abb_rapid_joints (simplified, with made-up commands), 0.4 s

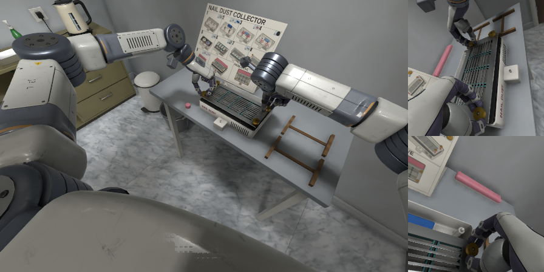R joints 83 13 -86 85 46 -100 101, 622 -26 93, 1 0 -100, 84 -54 1, 19, tips 14 29 124, 24 63 126, 7 63 126, -10 41 63, -21 39 57. L joints 93 50 -101 79 125 -58 -56, 608 235 94, 0 -2 -100, -29 96 -2, 18, tips 14 -30 124, 23 -63 125, 6 -62 125, -10 -43 56, -22 -42 51. Torso joints 598. Base. Head 23 54. Camera 117 29 520, 54 23 -81, 39 -92 0
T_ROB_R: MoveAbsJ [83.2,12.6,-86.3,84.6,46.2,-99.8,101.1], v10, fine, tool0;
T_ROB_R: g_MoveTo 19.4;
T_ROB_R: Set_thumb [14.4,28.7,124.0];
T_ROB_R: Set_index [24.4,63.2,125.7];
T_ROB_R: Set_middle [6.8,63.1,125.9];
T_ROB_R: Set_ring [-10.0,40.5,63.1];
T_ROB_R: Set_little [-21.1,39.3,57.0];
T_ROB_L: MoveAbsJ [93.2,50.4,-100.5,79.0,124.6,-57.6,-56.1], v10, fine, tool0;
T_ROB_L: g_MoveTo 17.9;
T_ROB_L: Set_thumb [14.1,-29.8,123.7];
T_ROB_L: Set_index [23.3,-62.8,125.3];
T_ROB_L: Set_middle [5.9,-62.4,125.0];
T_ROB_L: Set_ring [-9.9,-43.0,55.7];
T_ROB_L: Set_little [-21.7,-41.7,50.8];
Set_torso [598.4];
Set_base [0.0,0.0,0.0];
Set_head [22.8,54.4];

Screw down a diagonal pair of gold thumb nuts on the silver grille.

T_ROB_R: MoveAbsJ [88.3,-4.4,-93.3,52.3,66.4,-114.4,137.2], v400, fine, tool0;
T_ROB_R: g_MoveTo 2.9;
T_ROB_R: Set_thumb [16.3,35.9,123.1];
T_ROB_R: Set_index [23.4,59.2,124.7];
T_ROB_R: Set_middle [5.8,59.1,123.9];
T_ROB_R: Set_ring [-10.0,40.6,61.6];
T_ROB_R: Set_little [-21.4,39.5,55.7];
T_ROB_L: MoveAbsJ [89.6,31.5,-96.6,48.1,130.1,-96.6,-107.7], v400, fine, tool0;
T_ROB_L: g_MoveTo 2.6;
T_ROB_L: Set_thumb [15.2,-37.4,121.9];
T_ROB_L: Set_index [22.6,-58.3,123.9];
T_ROB_L: Set_middle [5.9,-59.4,123.8];
T_ROB_L: Set_ring [-9.9,-43.0,56.7];
T_ROB_L: Set_little [-21.7,-41.7,51.8];
